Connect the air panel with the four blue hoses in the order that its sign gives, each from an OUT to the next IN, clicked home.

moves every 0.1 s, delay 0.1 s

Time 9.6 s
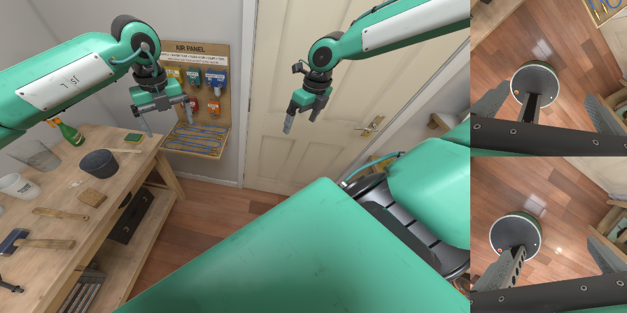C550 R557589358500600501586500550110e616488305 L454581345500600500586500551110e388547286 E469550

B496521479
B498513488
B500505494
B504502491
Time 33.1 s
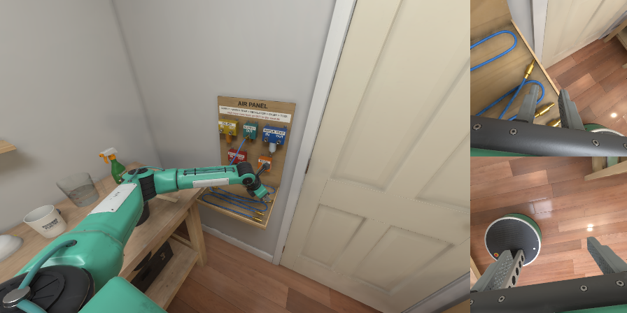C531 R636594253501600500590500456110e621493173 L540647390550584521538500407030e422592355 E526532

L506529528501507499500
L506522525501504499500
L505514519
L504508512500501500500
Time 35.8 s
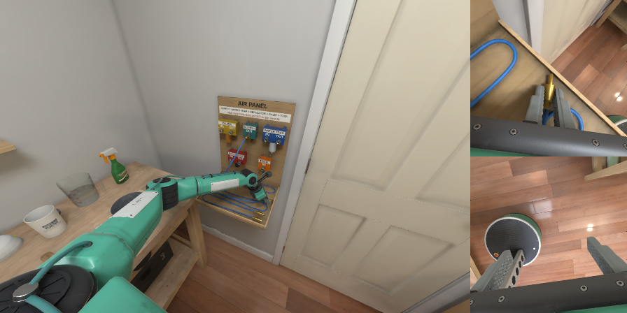C531 R636595253501600500590500456110e621493173 L547668404554584508515500401014e439602354 E526532

L495477491500495500500
L493466487500493500500
L491457484500490499500
L490452483500488499500
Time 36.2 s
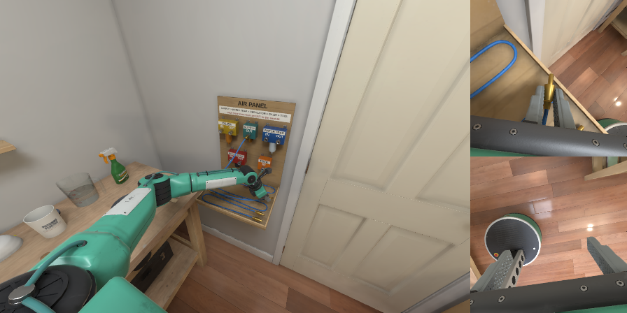C531 R636594253500600500590500456110e620493173 L545657400553584513524500403014e433598355 E526532

L490449488500487500500e485476504
L491447493500485500500
L491447499499483499500
L491447505499482499500
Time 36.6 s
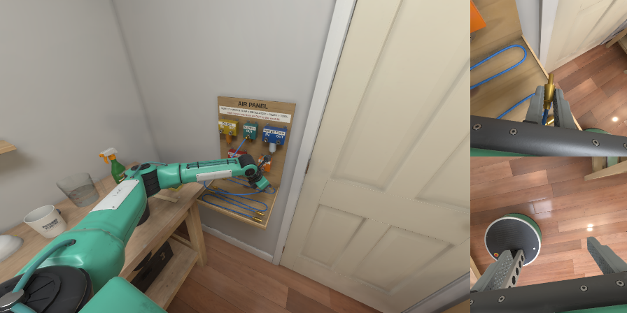C531 R636595253501600500590500456110e621493173 L541636396549583525544501410014e425589357 E526532

L491447509500482499500
L491447511500481500500e506474506
L491448515500481500500
L493450519500481500500
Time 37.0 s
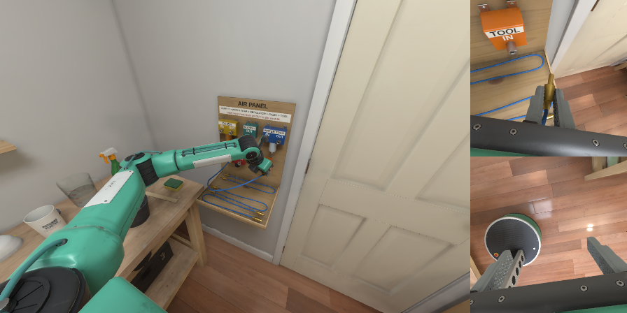C531 R636595253501600500590500456110e621493173 L538613400541583537567500426014e425579358 E526532

L495454524500482500500
L497458526501482500500
L499466524501485500500
L500473520500488500500
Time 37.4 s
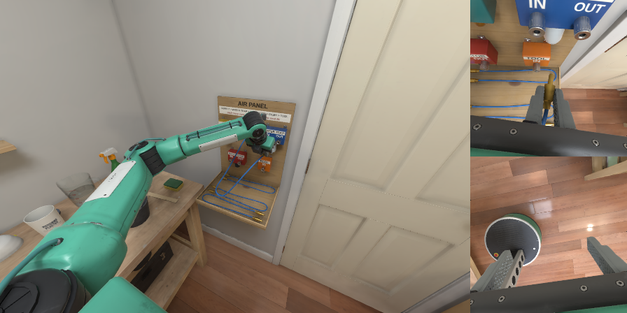C531 R636595253501600500590500456110e621493173 L536594411530583548585500447014e431570361 E526532

L500482514500491500500
L501490508501495500500
L500496504501498500500
hold
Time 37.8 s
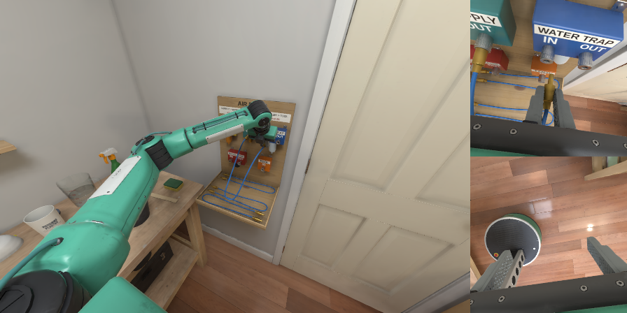C531 R636595253501600500590500456110e620493173 L537588417524583551590501456015e437566362 E526532

hold
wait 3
L498499499
Le500497501
hold
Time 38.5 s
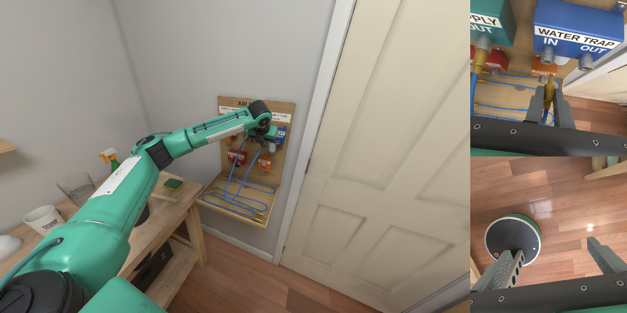C531 R636595253501600500590500456110e621493173 L537588417524583551590501456015e438566362 E526532

hold
hold
L498498503500499499500
L497498507
L498498511
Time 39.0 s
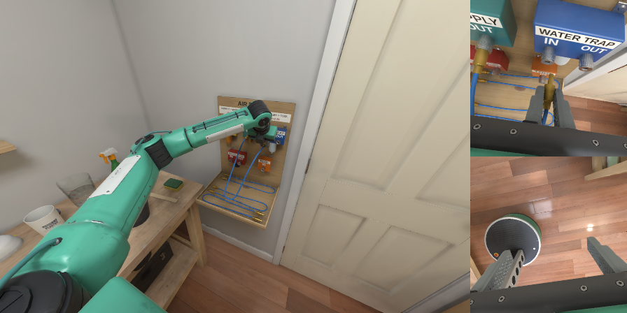C531 R636595253501600500590500456110e621493173 L536588417524582551590500457015e437565362 E526532

L500499512501500499500
L502499512
L503500511
L505499511
